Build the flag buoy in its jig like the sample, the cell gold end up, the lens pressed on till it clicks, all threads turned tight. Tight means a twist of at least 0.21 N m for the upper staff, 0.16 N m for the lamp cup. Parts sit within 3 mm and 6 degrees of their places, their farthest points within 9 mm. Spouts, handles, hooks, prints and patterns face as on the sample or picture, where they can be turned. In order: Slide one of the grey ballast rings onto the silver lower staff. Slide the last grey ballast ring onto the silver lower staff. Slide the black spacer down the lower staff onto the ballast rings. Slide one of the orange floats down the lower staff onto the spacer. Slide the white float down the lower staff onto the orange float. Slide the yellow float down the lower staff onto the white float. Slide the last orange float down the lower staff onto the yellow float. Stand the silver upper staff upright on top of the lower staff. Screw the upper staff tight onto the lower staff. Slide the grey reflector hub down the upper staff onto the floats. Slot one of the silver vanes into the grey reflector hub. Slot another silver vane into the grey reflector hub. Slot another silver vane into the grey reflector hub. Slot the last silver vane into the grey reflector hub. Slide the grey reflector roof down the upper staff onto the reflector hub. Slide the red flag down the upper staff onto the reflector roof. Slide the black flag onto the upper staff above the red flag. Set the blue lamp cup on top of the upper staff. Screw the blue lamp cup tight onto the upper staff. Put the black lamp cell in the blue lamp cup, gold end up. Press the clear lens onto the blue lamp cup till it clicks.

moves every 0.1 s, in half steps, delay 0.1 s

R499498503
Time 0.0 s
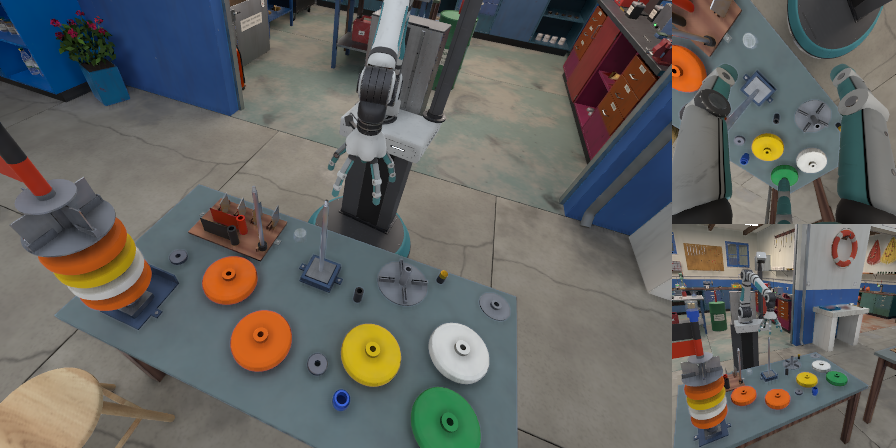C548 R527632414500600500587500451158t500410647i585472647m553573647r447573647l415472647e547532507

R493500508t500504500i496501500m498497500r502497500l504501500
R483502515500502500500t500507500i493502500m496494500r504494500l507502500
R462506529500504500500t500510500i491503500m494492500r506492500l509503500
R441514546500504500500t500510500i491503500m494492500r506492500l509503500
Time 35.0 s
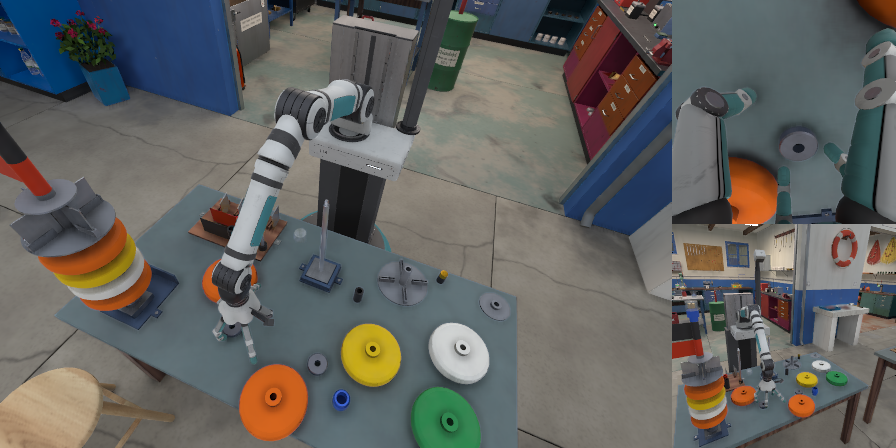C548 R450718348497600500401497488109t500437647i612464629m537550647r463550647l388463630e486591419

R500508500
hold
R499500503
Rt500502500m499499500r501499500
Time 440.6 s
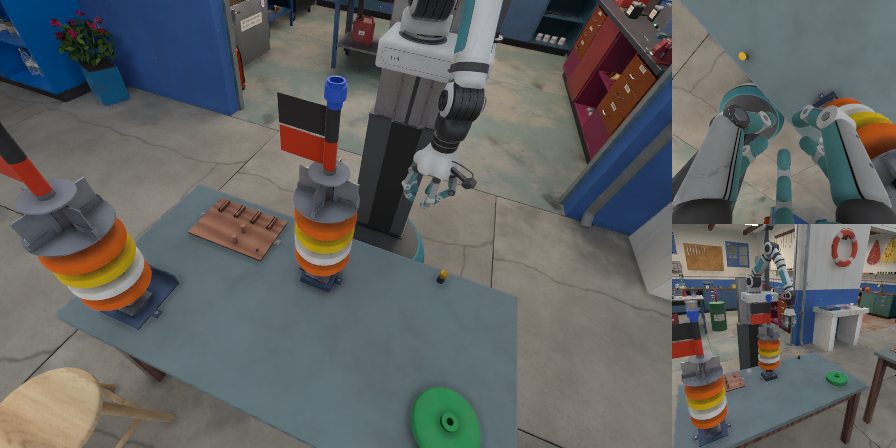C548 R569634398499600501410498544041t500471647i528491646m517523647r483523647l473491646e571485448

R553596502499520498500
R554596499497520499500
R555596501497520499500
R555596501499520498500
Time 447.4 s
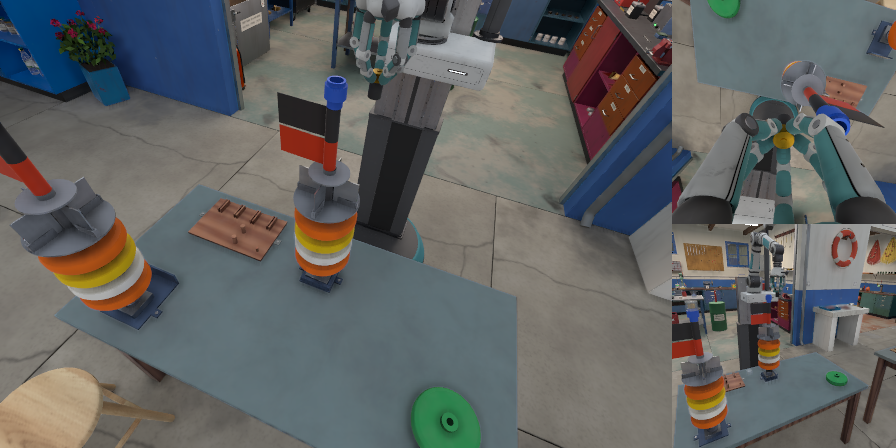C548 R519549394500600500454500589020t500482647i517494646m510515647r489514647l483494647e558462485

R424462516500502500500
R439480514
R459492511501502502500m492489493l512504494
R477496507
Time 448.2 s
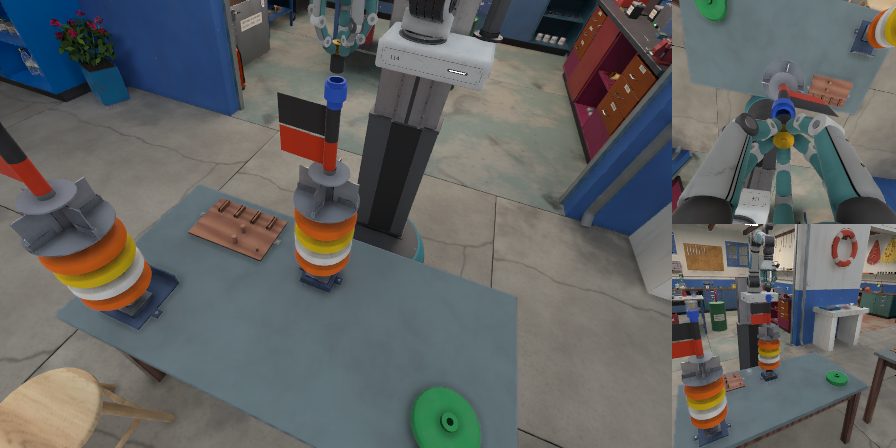C548 R504544397500600500456500590020t500482647i517494646m510515647r489514647l482494647e554463484

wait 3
R500504504
R502510504499500498500
R502514504
R500512504
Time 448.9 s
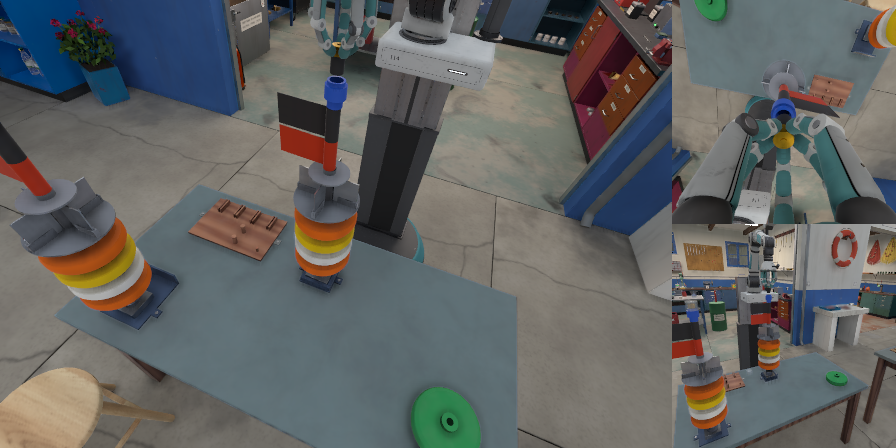C548 R505545397500600500456500590020t500482647i517494646m510515647r489514647l482494647e554463484

R499508503
R499502503499500498500
hold
Rt500510495i489503494r508490494l512505493
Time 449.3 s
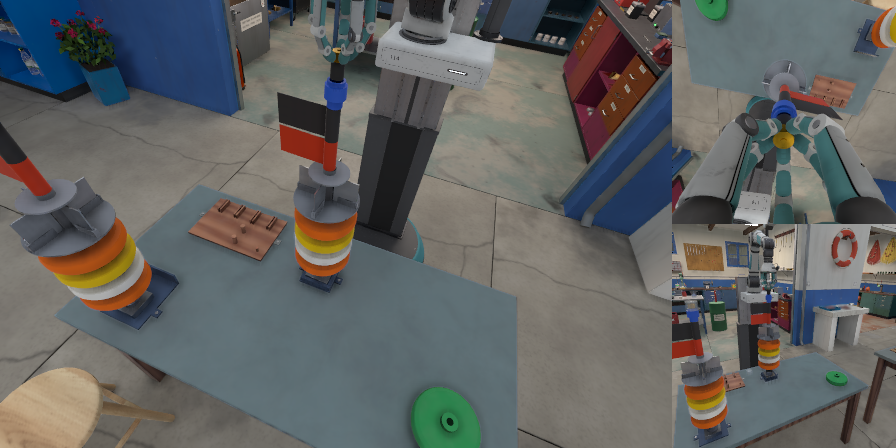C548 R505547397501600500456501590020t500482647i517494646m510515647r489514647l482494647e554463484

hold
hold
hold
R502502504
R502508504501500502500
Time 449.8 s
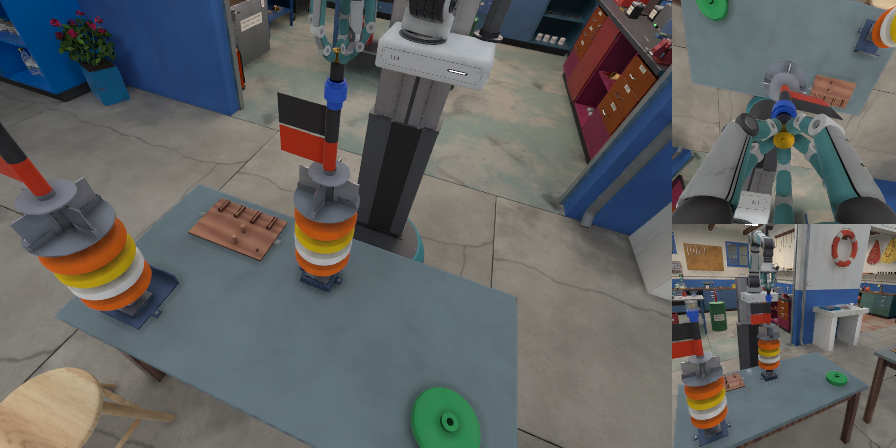C548 R505547397501600500456501590020t500482647i517494646m511515647r489515647l482494647e554463484

R502512504
R499512503
R499514503
R500516504
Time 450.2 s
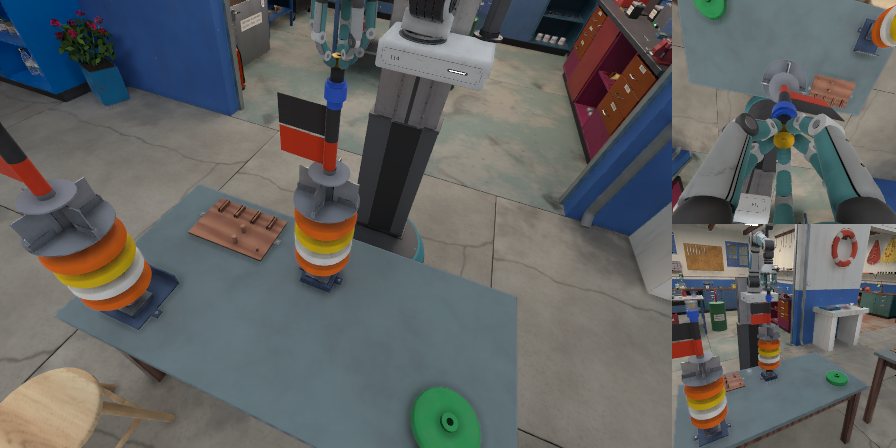C548 R505550397500600500456500590020t500482647i517494646m511515647r489515647l482494647e554463483

R500516504
R499514503
R499514503
R499512503
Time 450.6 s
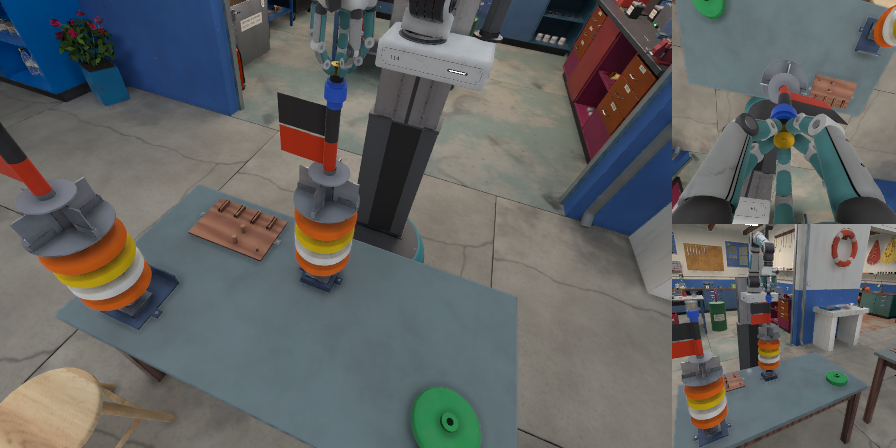C548 R505553397500600500456500590020t500482647i517494646m511515647r489515647l482494647e553464482

R500506504
R500502504
hold
hold
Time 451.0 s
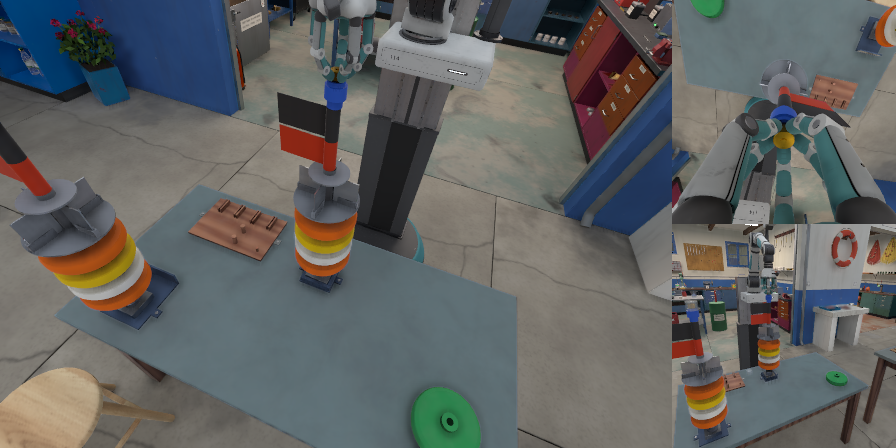C548 R505555397500600500456500590020t500482647i517494646m511515647r489515647l482494647e553464482

hold
Rt500505497i494502497m496495497r504494497l506502497
Rt500499500i499500500m500499500r500499500l501500500
Ri501500500m500501500r500501500l499500500
Rr500501500
R501490502t500500499i501500499m500501499r500501499l499500499
R501480502t500499499m501501499r499501499
R499470503t500495500i504498500m503504500r497504500l495498500
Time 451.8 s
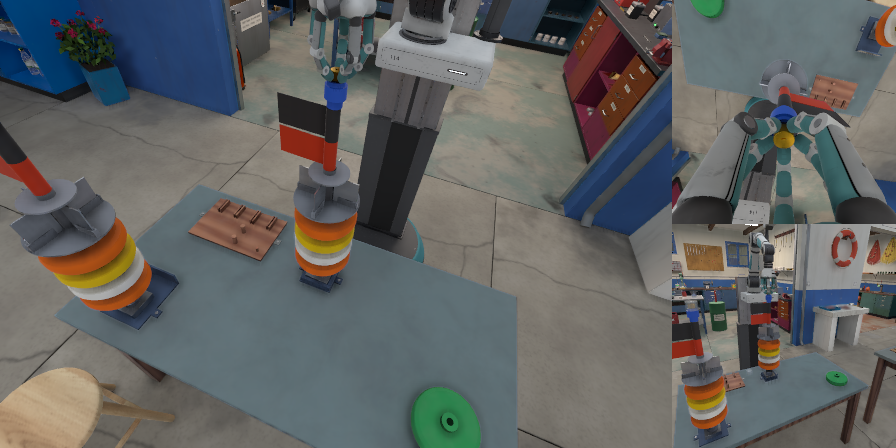C548 R505555397500600500456500590024t500480647i519494647m512516647r488517647l481494647e553464482

R500466504t500492500i508497500m505506500r495506500l493498500
R500474504i507498500l494498500
R499484503
R499492503r499501500
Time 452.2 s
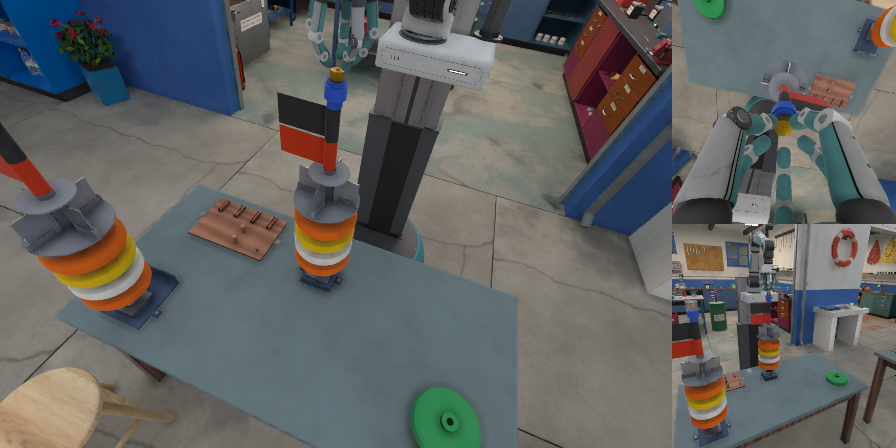C548 R505549397500600500456500590037t500473646i525492646m516521647r484521647l475492646e554463483

R499494503
hold
hold
hold
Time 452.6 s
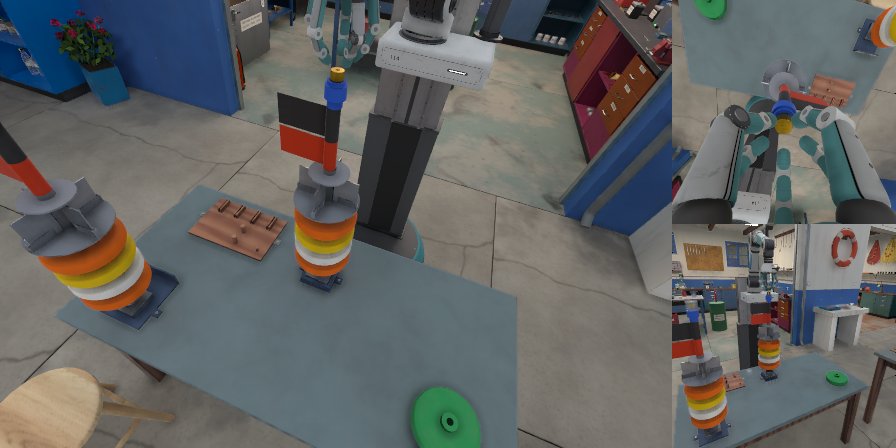C548 R505548397500600500456500590040t500472646i527491646m517523647r483522647l474491646e554463483

R501496517t500496500i504499500m502503499r498503499l496499500
R504496535t500493500i507498500m504506499r496506499l493498500
R507496564500502500500t500491500i509497500m505508500r495508500l491497500
R508504588
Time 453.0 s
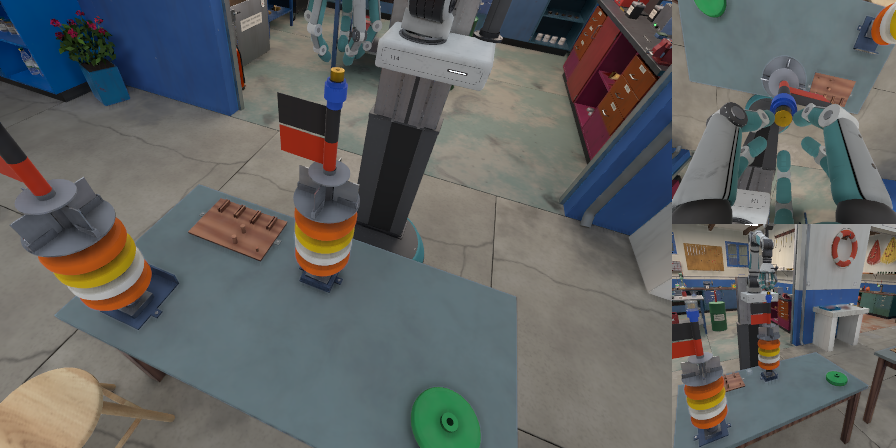C548 R505548401500600500456500590049t500467646i531490646m519526646r481526646l469490646e555462486

R507524596500504500500
R505548595500504500500
R500568584500504500500
R496582573
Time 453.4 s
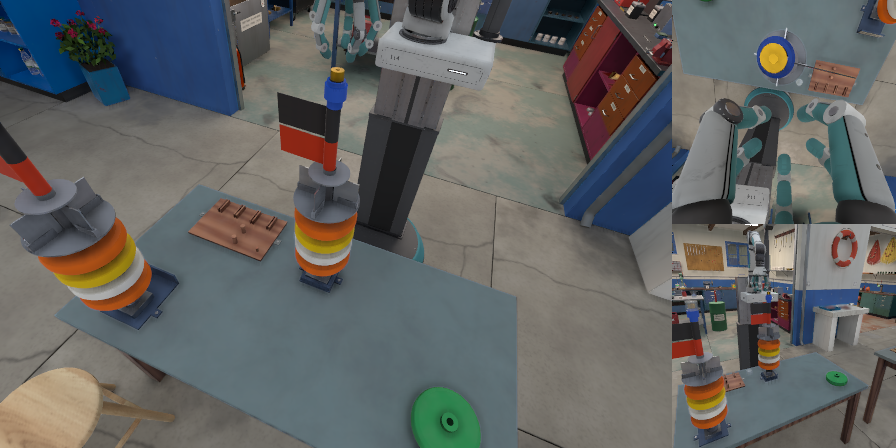C548 R507557423500600499459501591059t500462646i536488646m522531646r478530647l464488646e562458501

R492590564500502500500
R489594557500504500500
R486598549
R485600543
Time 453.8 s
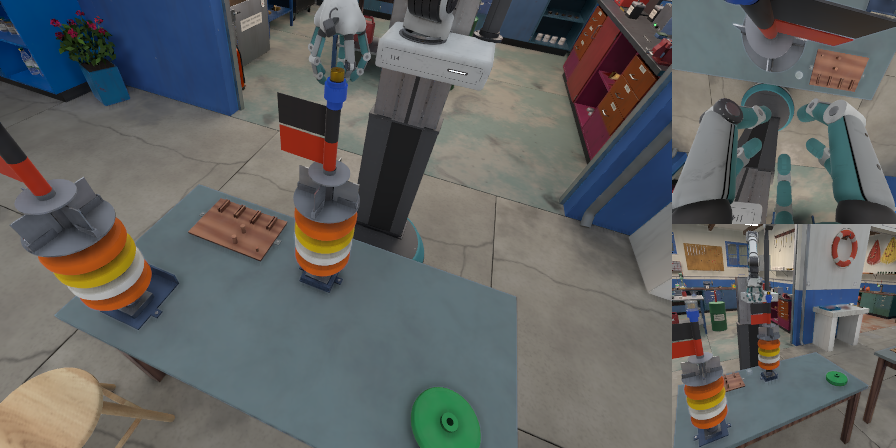C548 R505577435501600499461501592059t500462646i536488646m522531646r478531647l464488646e559458500

R483602537501502502500
R481604532501504502500
R481606527500504500500
R481606523500504500500
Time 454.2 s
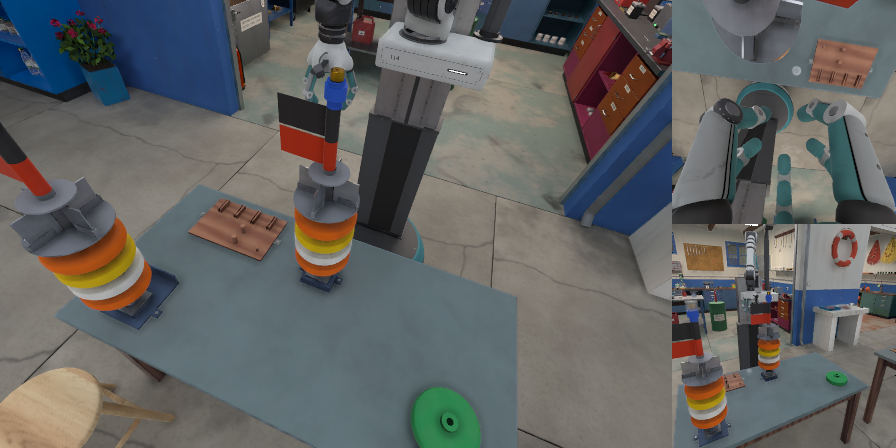C548 R501597441500600500462500593059t500462646i536488646m522531646r478531647l464488646e552461493

R480606519
R476606514
R474604511498502501500
R473604509500504500500
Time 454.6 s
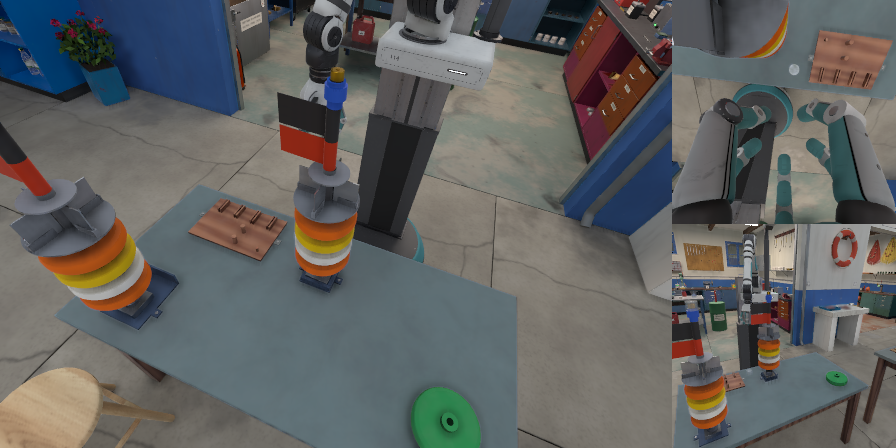C548 R497620444501600500464500593059t500462646i536488646m522531646r478531647l464488646e537469482

R471604503501504502500
R470604500
R468604496499502503500
R467604494498504501500
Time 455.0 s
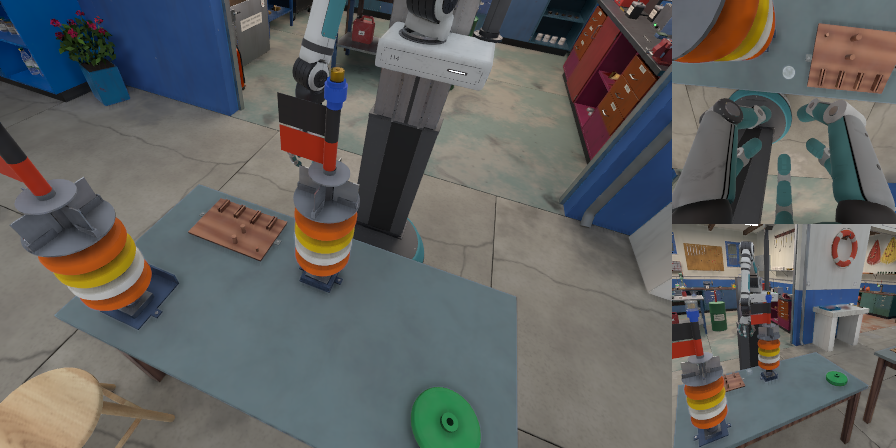C548 R490643444501600501466499594059t500462646i536488646m522531646r478531647l464488646e522484471

R468602491498504501500
R471602488
R476604484499502503500
R480604482
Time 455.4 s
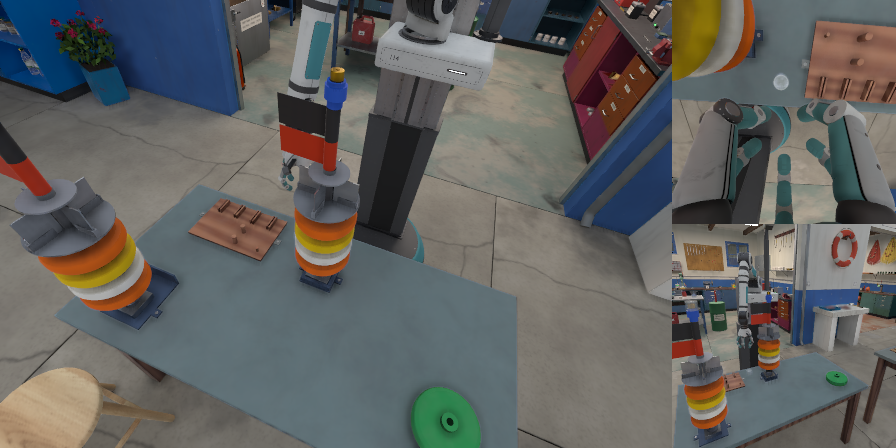C548 R483668441501600500468500595059t500462646i536488646m522531646r478531647l464488646e508509462

R485604480498502501500
R492604480498504501500
R501604482
R511598485501502502500
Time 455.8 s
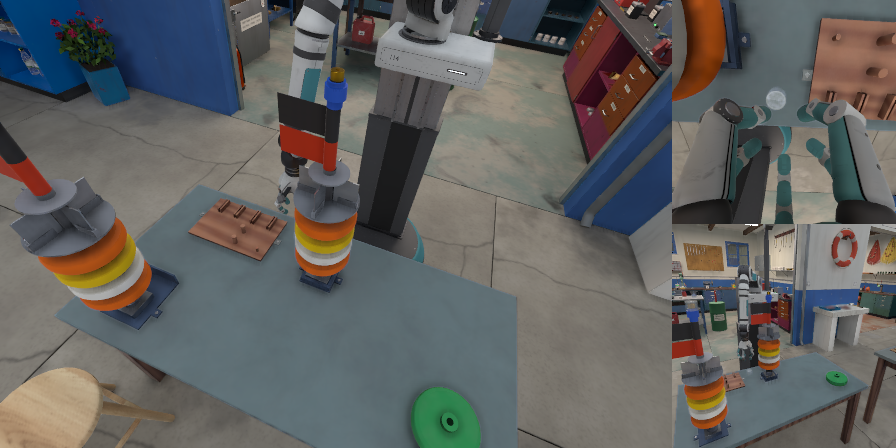C548 R481691437501600500471500596059t500462646i536488646m522531646r478531647l464488646e504531457

R515580489
R515558494498502501500
R512536497
R508522499
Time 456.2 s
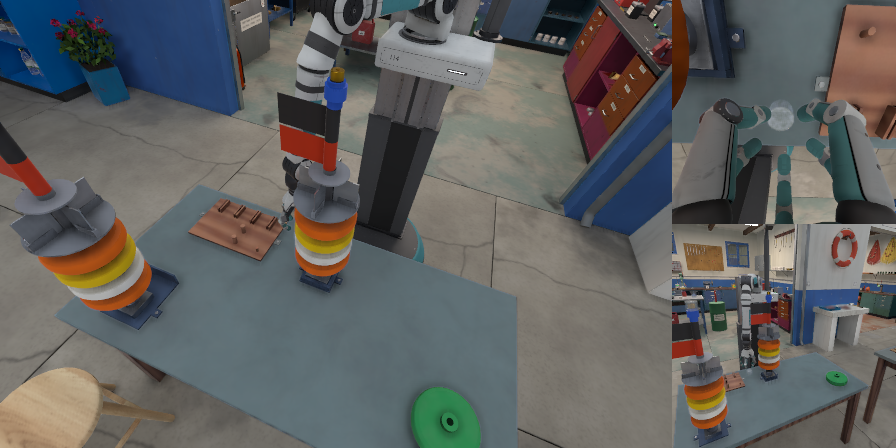C548 R483705435500600500472500596059t500462646i536488646m522531646r478531647l464488646e504543454

hold
R503504501
hold
hold
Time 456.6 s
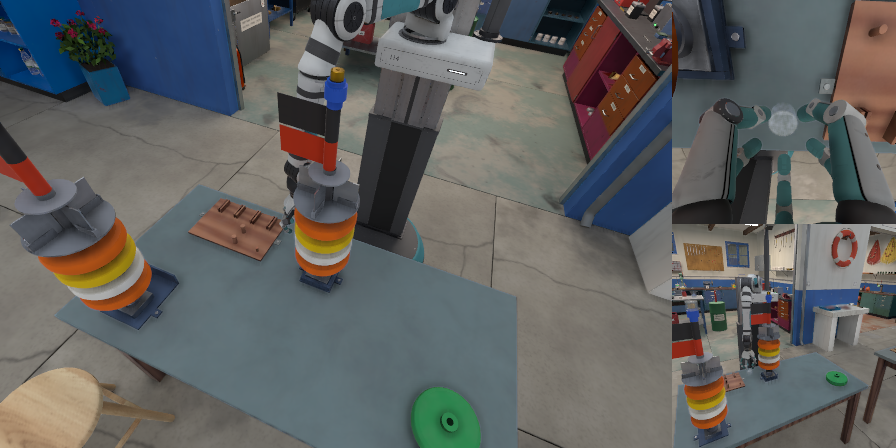C548 R484707435500600500472500596059t500462646i536488646m522531646r478531647l464488646e505546454

hold
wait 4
R503508501
R503518503
R503528503
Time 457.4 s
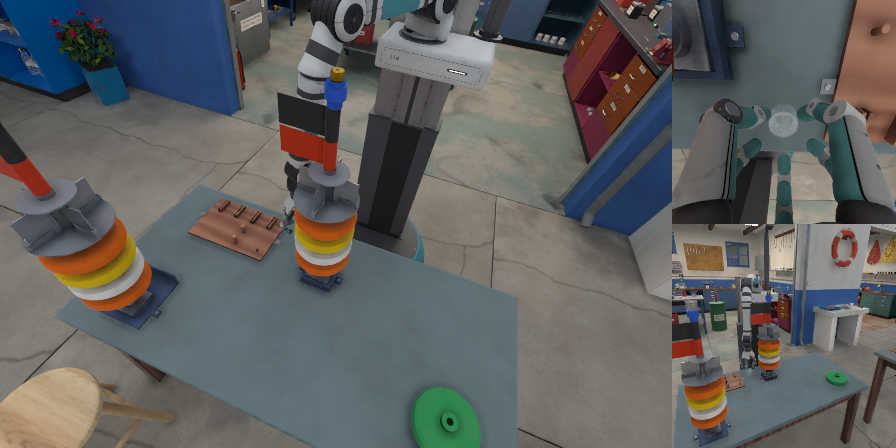C548 R484708435500600500472500596059t500462646i536488646m522531646r478531647l464488646e505547454

R502534504
R503534501
R503528501
R501518502
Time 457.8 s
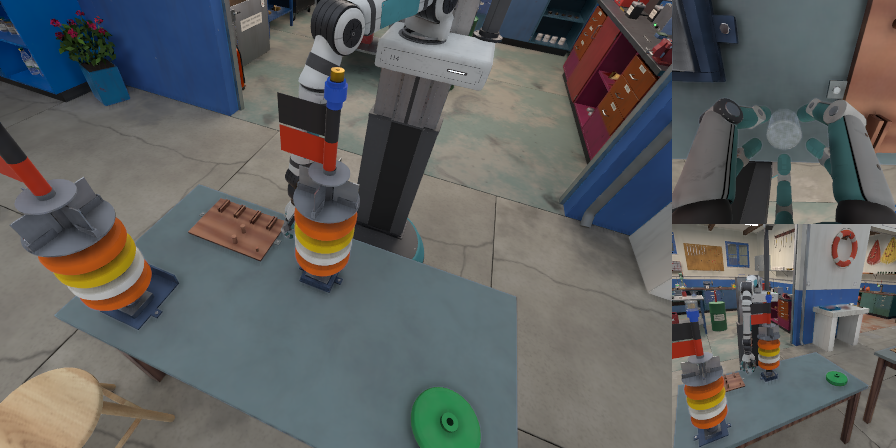C548 R484715435500600500472500596059t500462646i536488646m522531646r478531647l464488646e505554454

R501510502t500501500i499500500m499499500r501499500l501500500
R500504500t500505500i496501500m497496500r503496500l505501500
R501502502t500508500i493502500m495493500r505493500l508503500
R501500502t500510500i490503500m494491500r506491500l510503500
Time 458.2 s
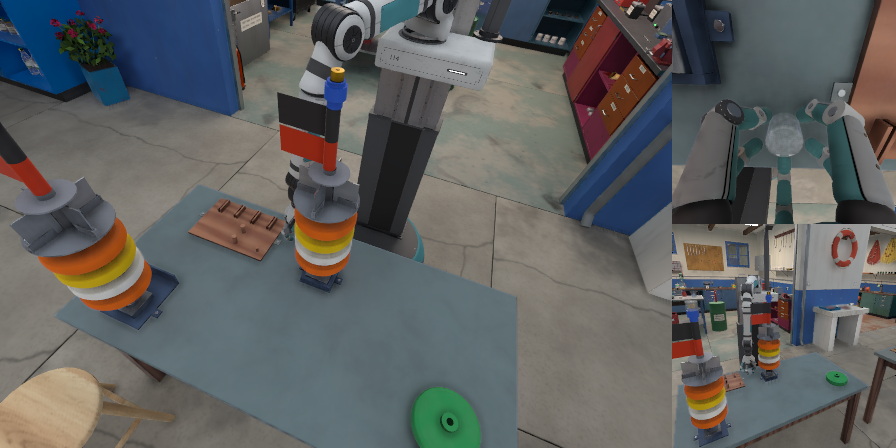C548 R484718435500600500472500596051t500467646i533489646m519527647r481527647l468489647e505557454

Rt500510500i490504500m494491500r506491500l510503500
Rt500505500i496501500m497496500r503496500l505502500
Rt500501499m499498499r501498499l502501499
Rt500507496i491503495m493490494r507491494l510503495
Rt500513494i482506491m488483490r511484490l518506491
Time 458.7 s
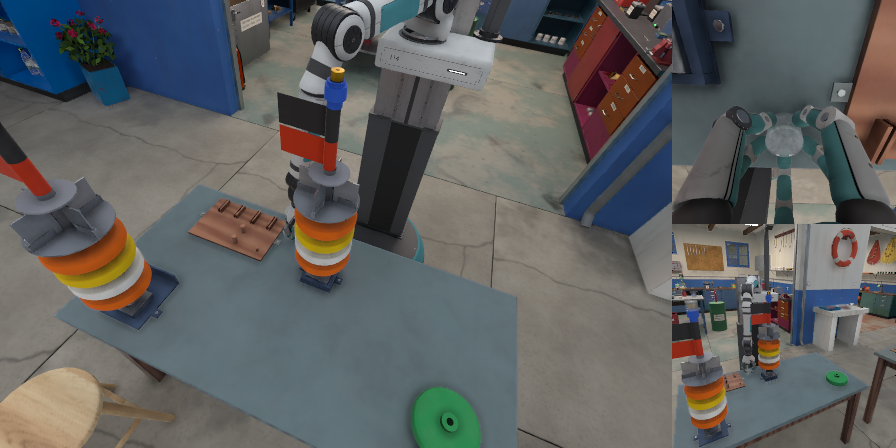C548 R484718435500600500472500596040t500472647i528491647m517523647r484522647l474491647e505557454

R501496502t500517492i478508488m486480487r514481487l522507488
R500484500r513482488
R498466501r513482489
R487438501
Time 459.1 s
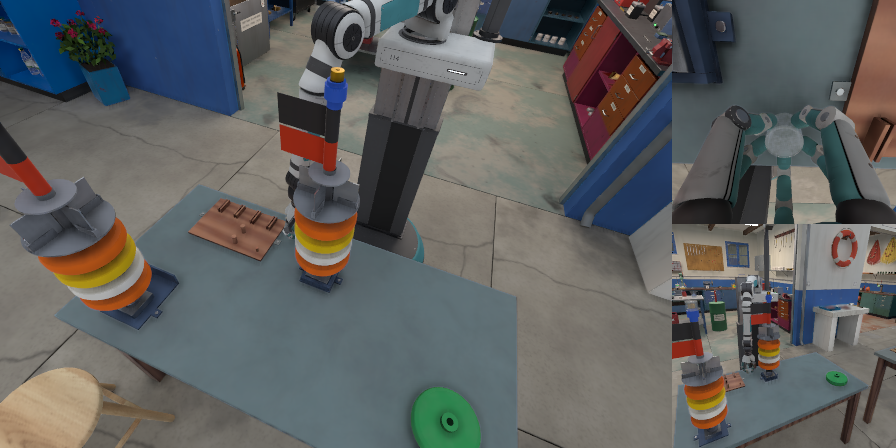C548 R484716435500600500472500596037t500473646i526491646m516522646r485521646l475492646e505556454

R477414503
R473398503
R474392504
R474388504
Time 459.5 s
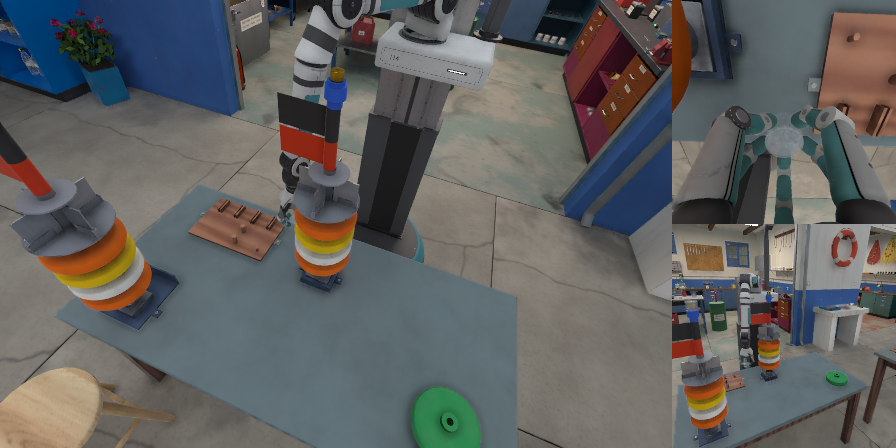C548 R480697435500600500472500596037t500473646i526491646m516522646r485521646l475492646e503540455

R476388505
R481388506
R483388507
R483386507
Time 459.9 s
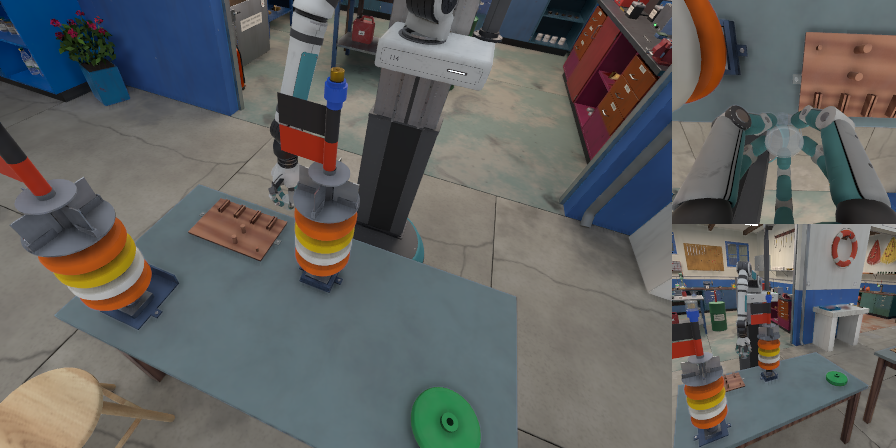C548 R474671436500600500471500596037t500473646i526491646m516522646r485521646l475492646e506514461

R483386507
R483388507
R485388506
R487386505
